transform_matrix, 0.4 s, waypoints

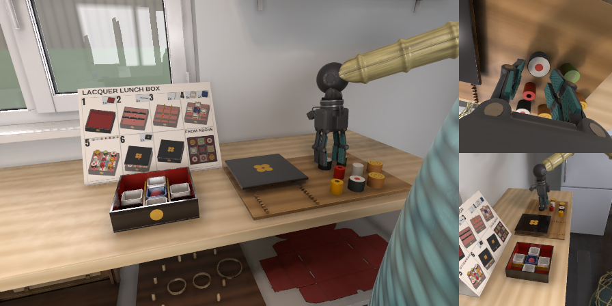R 713 -144 53, -13 -2 -99, 14 -99 0, 50. Base. Camera 29 233 356, 93 -10 -36, -11 -99 -3
matrix: 0.982 0.144 -0.126 0.713 0.143 -0.990 -0.018 -0.144 -0.127 0.000 -0.992 0.053; gripper: 0.050
base: 0.000 0.000 0.000

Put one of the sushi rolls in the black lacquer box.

matrix: 0.982 0.144 -0.124 0.713 0.143 -0.990 -0.018 -0.144 -0.125 0.000 -0.992 0.054; gripper: 0.039
